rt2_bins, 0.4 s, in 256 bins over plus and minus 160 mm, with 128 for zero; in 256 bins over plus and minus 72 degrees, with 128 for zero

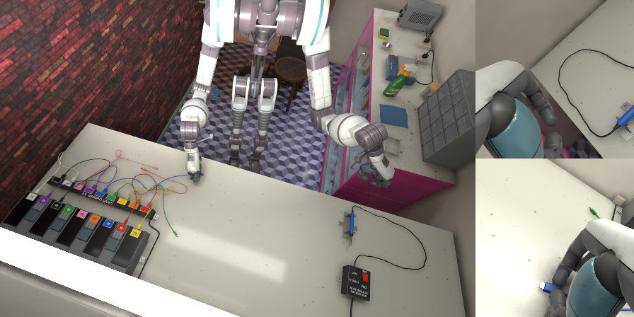R 545 -282 -2, 7 10 -99, 100 -6 7, 0, tips 24 43 132, 27 70 135, 9 54 86. L 621 483 201, 0 1 -100, -50 -87 -1, 3, tips 24 -41 133, 27 -75 135, 9 -55 93. Base. Camera 1072 -109 1102, -50 2 -86, -4 100 5

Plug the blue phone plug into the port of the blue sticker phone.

0 128 128 149 128 128 128 255 128 128 128 128 128 128 128 128 124 128 128 128 128 128 128 249 128 128 128 128 128 128 128 128 128 128 128 128
